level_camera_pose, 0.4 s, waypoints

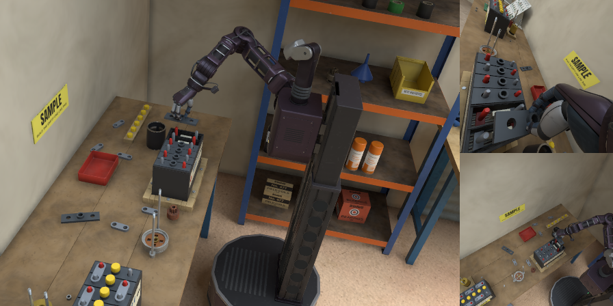R -53 987 1530, 0 100 0, -82 0 -57, 16, tips 11 24 104, 20 50 105, 6 55 106, -9 36 47, -18 35 43. Base. Camera 2011, 8 59 80, 99 -13 0
R487747632500600500418500443016t500500500i500500500m500500500r500500500l500500500 B500500500

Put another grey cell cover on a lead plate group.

R490751623500600500427500432001t501518494i498493497m499488495l501499501 B500501500
